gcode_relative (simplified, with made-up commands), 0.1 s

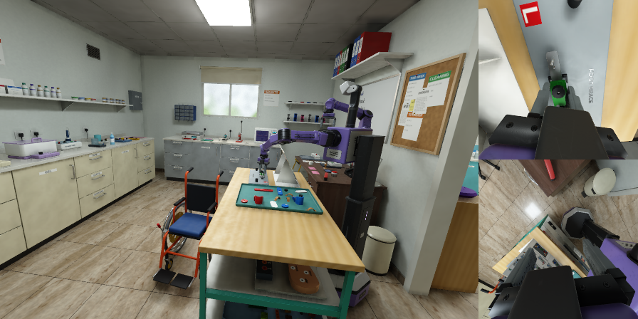R 361 -200 461, 0 0 -100, -94 -35 0, 94. L 510 408 61, 0 0 -100, 85 52 0, 33. Base. Camera -731 1505 523, 81 -55 -22, -55 -83 5

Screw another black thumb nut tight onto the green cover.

T2 G91 G1 X0.5 Y0.2 Z0.0
